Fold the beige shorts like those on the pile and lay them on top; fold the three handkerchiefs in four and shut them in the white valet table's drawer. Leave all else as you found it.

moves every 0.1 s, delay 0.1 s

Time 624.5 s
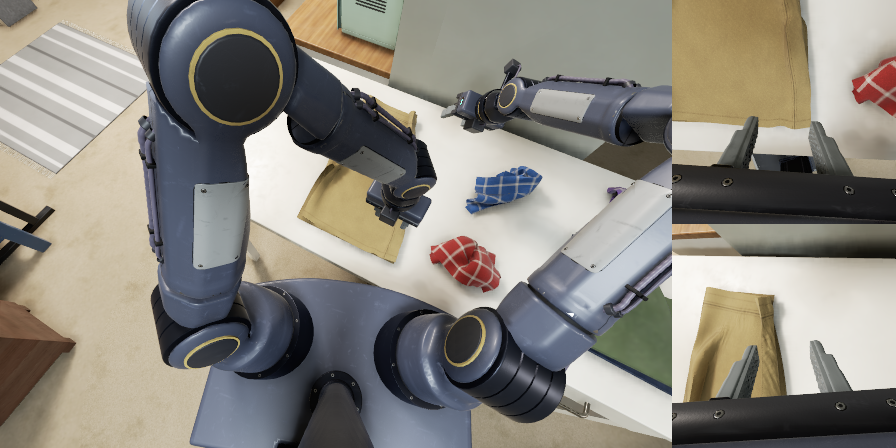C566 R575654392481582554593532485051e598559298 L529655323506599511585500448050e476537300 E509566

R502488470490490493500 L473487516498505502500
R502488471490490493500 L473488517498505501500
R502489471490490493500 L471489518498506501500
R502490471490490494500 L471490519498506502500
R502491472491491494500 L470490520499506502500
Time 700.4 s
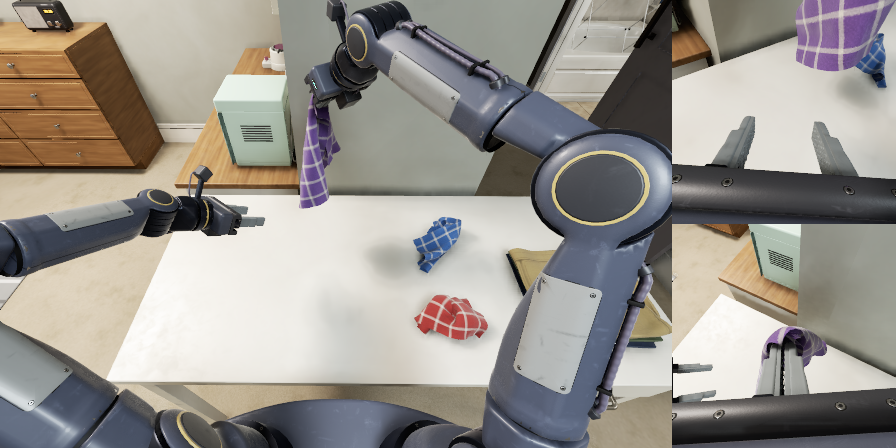C549 R492578401463571560585499553002e559547301 L451639379559560554573488433057e390563285 E500549

L510490503513509493500
L510490503513509493503
L510490503513509493500
L509491502512508493500
L505494501508505495500
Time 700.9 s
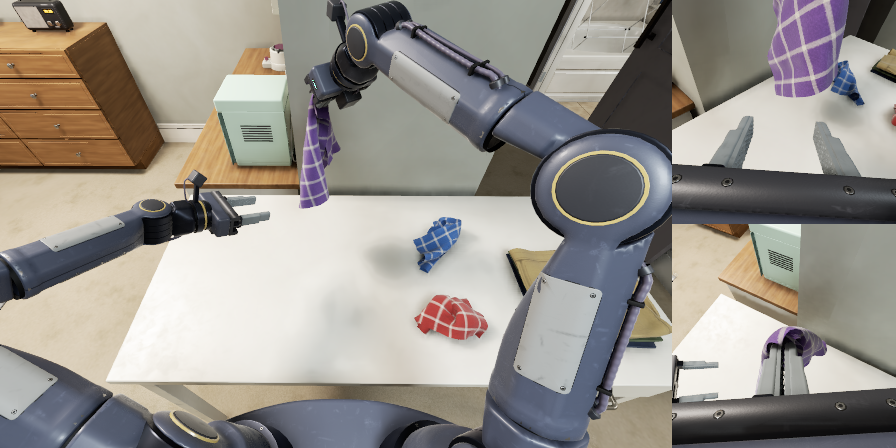C549 R492578401463571560585499553002e559547301 L456634382575538554560497420060e378583285 E500549

L503497499
hold
hold
L502510498502496497500
L503520496505493495500
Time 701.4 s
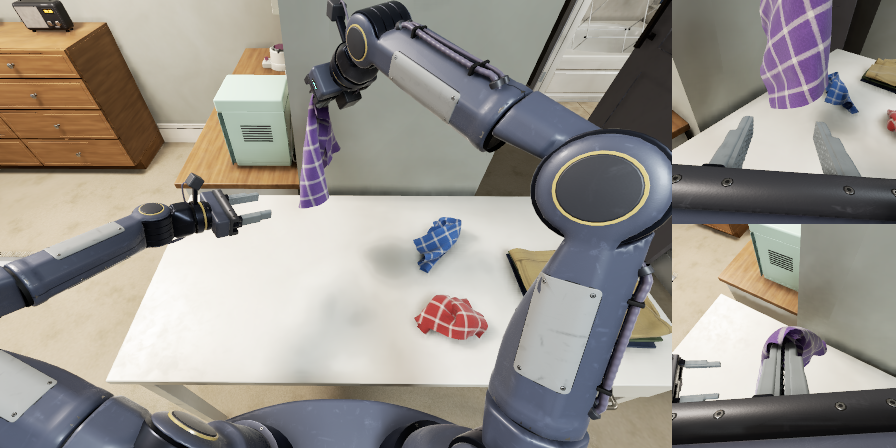C549 R492578401463571560585499553002e559547301 L457633382579531554556500417060e375590285 E500549

L504523496506492493500
L505521497506491493500
L507519499507491493500
L508517500507491493500
L508514501506491493500
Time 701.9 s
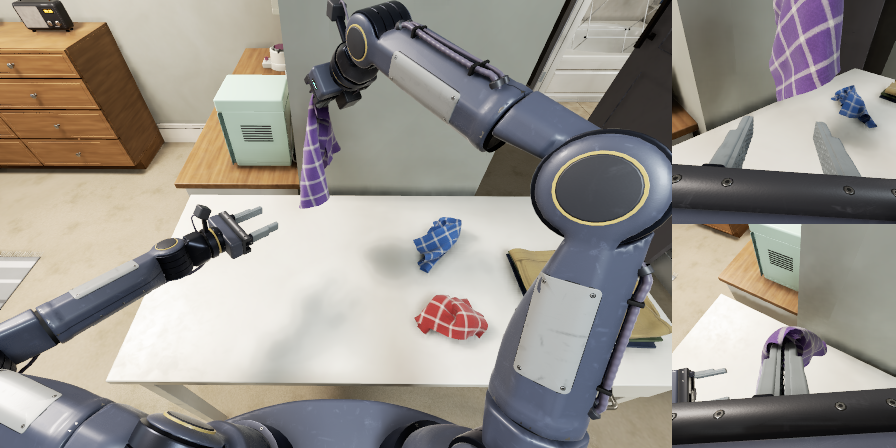C549 R492578401463571560585499553002e559547301 L459644381573516567568501426060e369618281 E500549

L509512501506491494500
L510510503506492495500
L511508503505493496500
L507504502503496497500
hold
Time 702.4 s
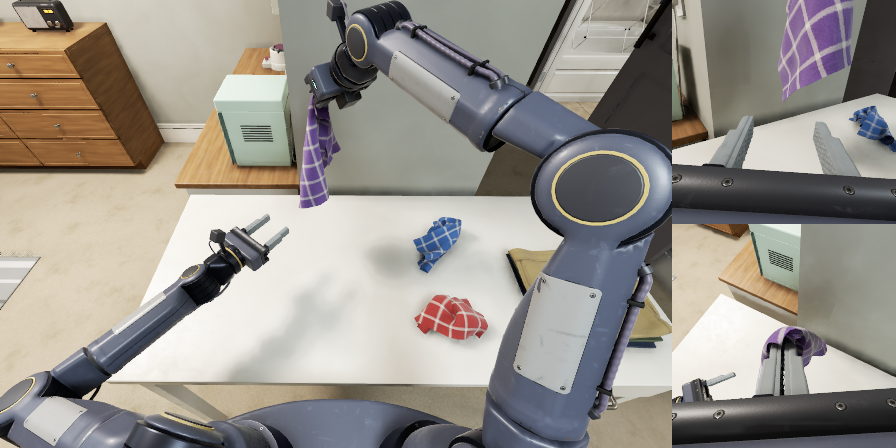C549 R492578401463571560585499553002e559547301 L462650383563502577577500437060e376650277 E500549

hold
hold
L507500505
L512500510500499500496
L515500513
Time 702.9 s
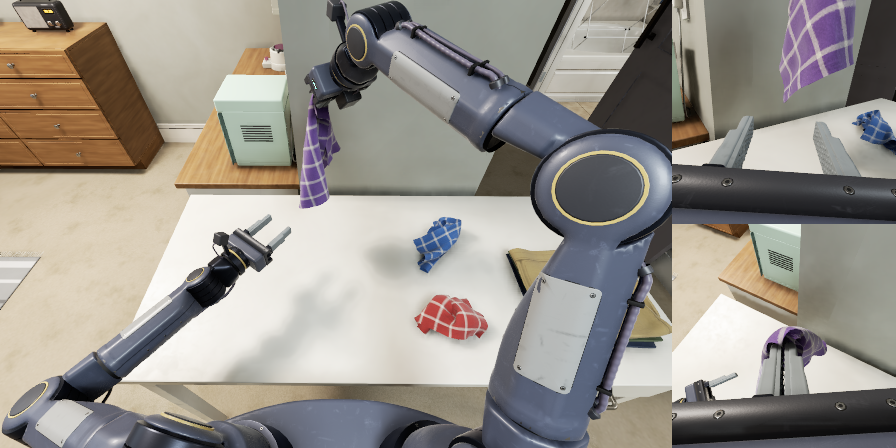C549 R492578401463571560585499553002e559547301 L464651384562499579579500438060e378654278 E500549

L514500513500500500494
L513500513500500501500
L512499513500499501500
L512499513
L513499513500499500496
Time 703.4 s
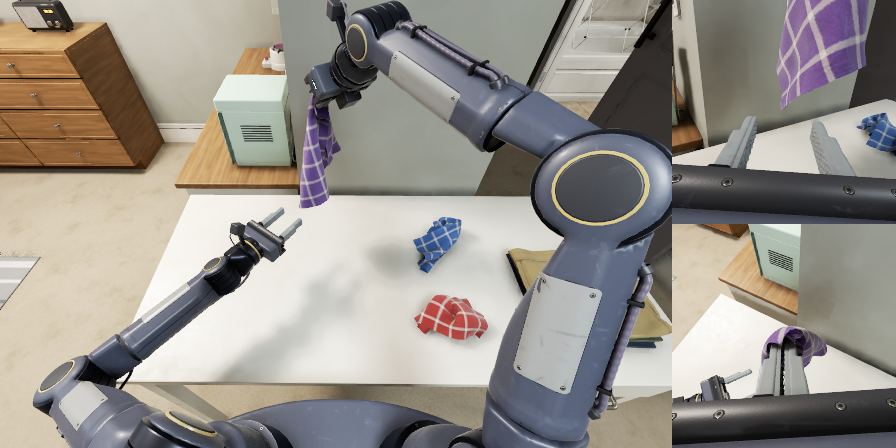C549 R492578401463571560585499553002e559547301 L471651391561500579579500439054e382655287 E500549

L513499513
L512499513
L512499513
L512500513
L512500514
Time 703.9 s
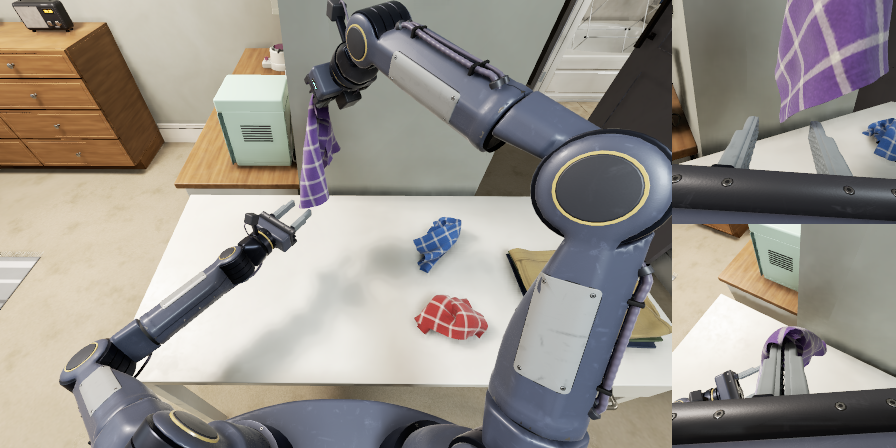C549 R492578401463571560585499553002e559547301 L477651399560500580580500440050e388656295 E500549

L511499514
L511498514
L510498513
L507499508
hold
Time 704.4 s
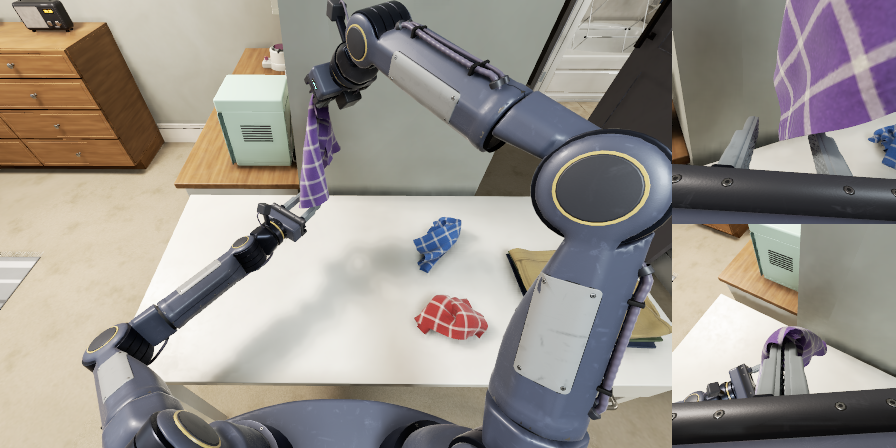C549 R492578401463571560585499553002e559547301 L483651406560500580580500440050e394656303 E500549

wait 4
L500499499
hold
hold
hold
L500497499500500500480
L500496499500500500465
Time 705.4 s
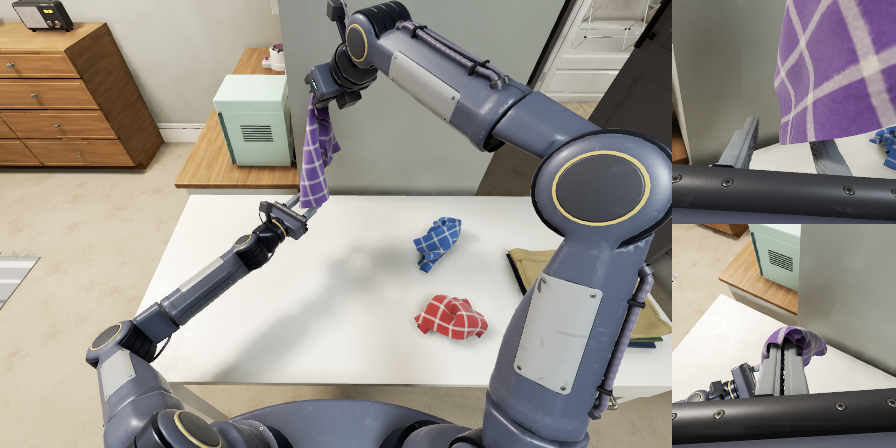C549 R492578400463571560585499553002e559547301 L483651407560500580580500440050e394656304 E500549

L501496499
L501498499
hold
hold
hold
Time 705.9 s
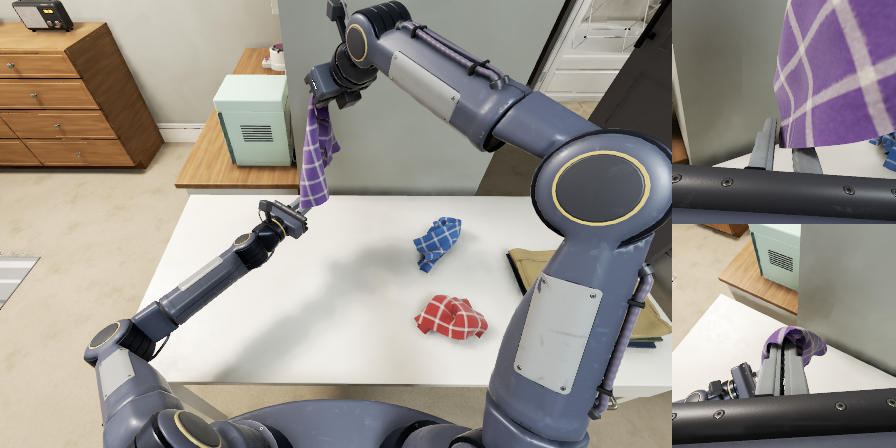C549 R492578400463571560585499553002e559547301 L483650407560500580580500440015e394655304 E500549

L500499499500500500485
hold
hold
hold
hold
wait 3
